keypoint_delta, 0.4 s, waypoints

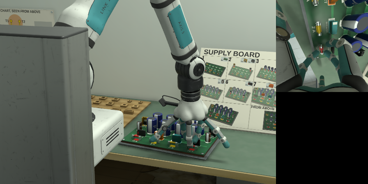R 162 563 1288, 5 99 11, 100 -6 8, 153, tips 0 -122 125, 29 -10 146, 8 11 147, -69 95 129, -16 -5 147. Base. Camera 607, 0 30 96, 100 1 0

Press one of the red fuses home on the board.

R500459500495501500504500501t500500500i500500500m500500500r500500501l500500500 B500500500
